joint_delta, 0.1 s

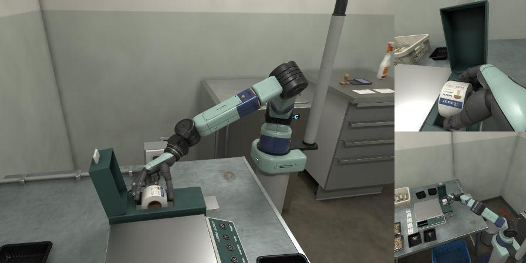R joints 117 -52 128 86 -61 -36 143, 617 441 923, 5 73 -68, 100 0 7, 85, tips 16 0 126, 24 100 125, 6 100 126, -10 41 61, -22 39 56. Camera 620 1098 1469, -17 -88 -45, -98 18 2

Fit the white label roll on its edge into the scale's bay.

R500527489516470488511499t499501500i500497501m501498500r500499504l500500504
